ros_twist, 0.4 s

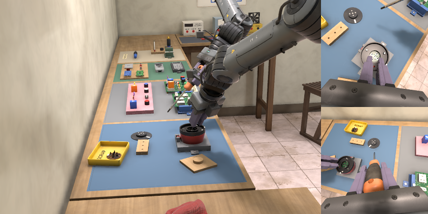R 315 -137 172, 67 23 -71, 32 -95 -1, 33. L 335 46 92, 24 -50 -83, -90 -44 1, 14. Base. Camera 506 1176 544, -5 -94 -33, -100 7 -4

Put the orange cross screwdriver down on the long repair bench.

right_twist: {linear: {x: 0.000, y: 0.000, z: 0.000}, angular: {x: 0.00, y: 0.00, z: 0.00}}
right_gripper: {position: 0.020}
left_twist: {linear: {x: 0.000, y: 0.000, z: 0.000}, angular: {x: 0.00, y: 0.00, z: 0.00}}
left_gripper: {position: 0.014}
cmd_vel: {linear: {x: 0.000, y: 0.000}, angular: {z: 0.000}}
